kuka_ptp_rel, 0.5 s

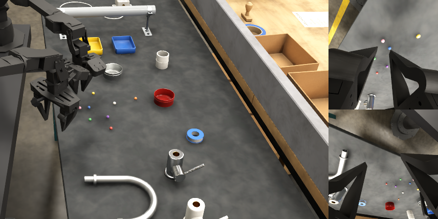R joints 44 1 104 0 75 -1, 314 -225 128, 0 0 -100, -70 71 0, 66. L joints 56 45 44 0 86 3, 380 -2 76, 4 -7 -100, 80 61 -1, 24. Camera 384 -1267 977, 17 78 -61, 99 -14 9

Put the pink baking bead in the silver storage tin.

R: PTP_REL {A1 -0.07, A2 -0.01, A3 0.01, A4 0.01, A5 0.00, A6 -0.07}
R: GRIP(65.7)
L: PTP_REL {A1 0.01, A2 1.31, A3 4.27, A4 0.00, A5 -6.17, A6 -3.29}
L: GRIP(24.0)
